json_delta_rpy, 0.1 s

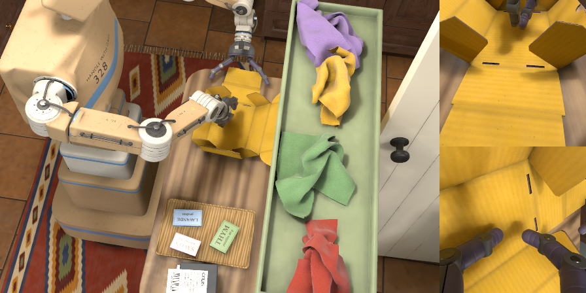R 489 31 47, 22 50 -84, 33 77 54, 20, tips 0 -19 146, 0 18 146. L 496 166 30, 6 -88 -47, -100 -7 1, 126, tips 0 102 126, 0 -102 129. Base. Camera 598 -970 1646, -7 47 -88, 99 16 1

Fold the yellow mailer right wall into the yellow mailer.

{"right": {"position": {"x": -0.3, "y": 0.6, "z": 0.2}}, "left": {"position": {"x": -0.4, "y": 0.6, "z": 0.1}}, "base": {"forward": -0.4, "left": 10.6, "turn_left": -1.9}}
